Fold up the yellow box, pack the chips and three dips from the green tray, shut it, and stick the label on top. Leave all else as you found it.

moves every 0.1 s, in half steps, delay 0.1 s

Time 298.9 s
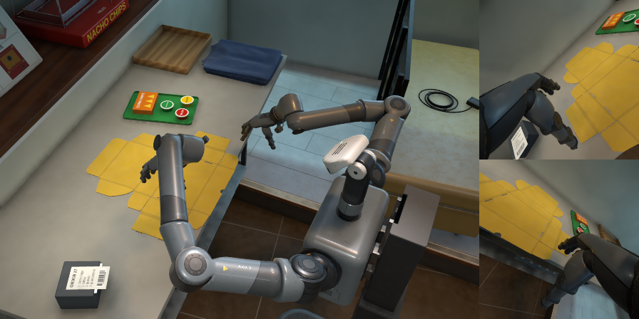C545 R527801578501600500411501545096t517487622i529606624m506607625r482607621e640756570 L452776506500600501589501454096t517513622i529394623m506393625r482393621e479749407

hold
Lm500502500
Lm500519499r501511502
Lm500544486r504542495
Li500501500m500555464r505563468
Lm500542457r504552450
Lm500519469r501525456
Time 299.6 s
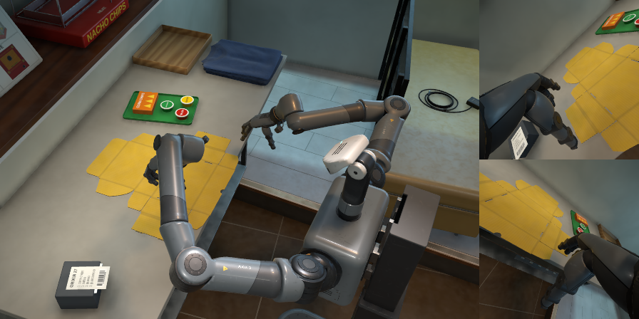C545 R527801578501600500411501545096t517487622i529606624m506607625r482607621e640756570 L452776506500600501589501454076t517513622i529395624m506446601r487448604e479749407

hold
Lm500502493r500501493
Lm500500495r500499495
Rm500498500
Rm500481499r501490501
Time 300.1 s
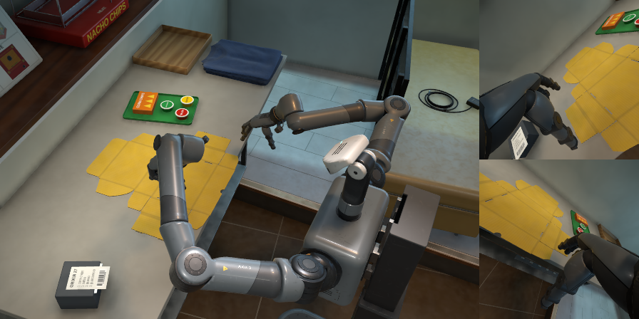C545 R527801578501600500411501545096t517487622i529606624m506607625r482607621e640756570 L452776506500600501589501454071t517513622i529395624m506456576r487460568e479749407

Rm500456486r504458495
Ri500499500m500445464r505437468
Rm500458457r504448448
Rm500481469r501476454
Rr500496476
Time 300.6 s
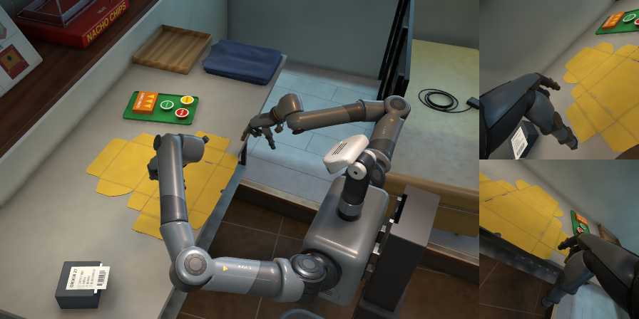C545 R527801578501600500411501545073t517487622i529605624m506549593r487544592e640756570 L452776506500600501589501454071t517513622i529395624m506456575r487460567e479749407

Rm500498493r500500492
Rm500500495
R500496500 L500496500
R500488500e500488500 L500488500e500488500
R500476500e500474500 L500476500e500476500
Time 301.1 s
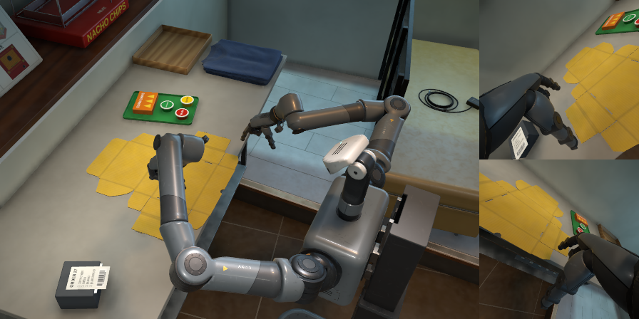C545 R527800578501600500411501545071t517487622i529605624m506544575r487540567e640756570 L452775506500600501589501454071t517513622i529395624m506456575r487460567e479749407

R500464500e500464500 L502464499e500464500
R502454499e500460500 L502456499e500458500
R502446499e500456500 L500446500e501452502
R500448500e500456500 L500448500e501454502
R500460500e500458500 L500458500e500460500
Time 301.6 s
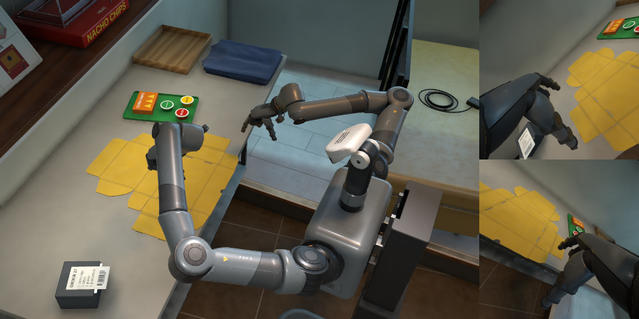C545 R528789578501600500411501545071t517487622i529605624m506544575r487540567e640747570 L452763506500600501589501454071t517513622i529395624m506456575r487460567e479739408

R500464500e500460500 L499462498e499460498
R500456500e500458500 L499456498e500456500
R500456500e500458500 L500458500e500456500
R500458500e500458500 L500458500e500458500
R499458498e500458500 L500458500e500458500
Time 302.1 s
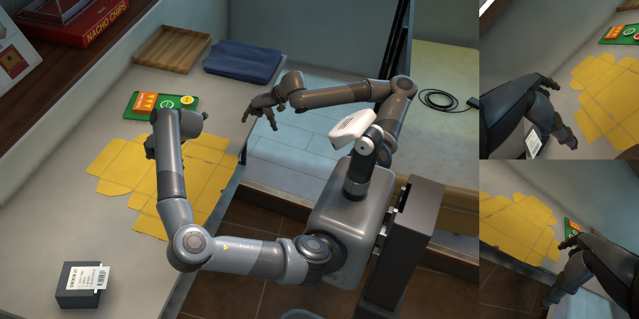C545 R528778578501600500411501545071t517487622i529605624m506544575r487540567e640736570 L452752506500600501589501454071t517513622i529395624m506456575r487460567e479728408

R500458500e500458500 L500458500e500458500
R500460500e500458500 L500458500e500458500
R500460500e500458500 L502460499e500460500
R500460500e500460500 L502460499e500460500
R500460500e500460500 L500460500e500460500
